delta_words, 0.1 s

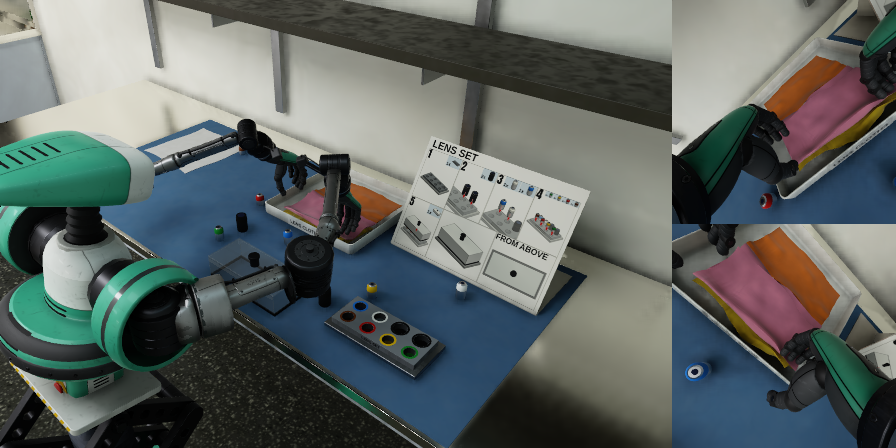R -13 855 1255, -24 94 -24, 49 34 80, 58, tips 15 10 124, 21 83 125, 4 83 125, -13 84 122, -27 86 109. L -127 814 1406, 5 100 1, -78 4 -63, 40, tips 15 -20 124, 21 -74 125, 4 -74 125, -13 -75 121, -28 -76 109. Base. Camera 906, 0 55 83, 100 0 0

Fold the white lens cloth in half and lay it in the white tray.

R right 1 up 7 away 1 tipaway 1 tipright 1 close 3t500502500i500498500m500498500r500498500l500499500 L right 0 open 1t500501500i500500500m500500500r500500500l500500500 B500500500
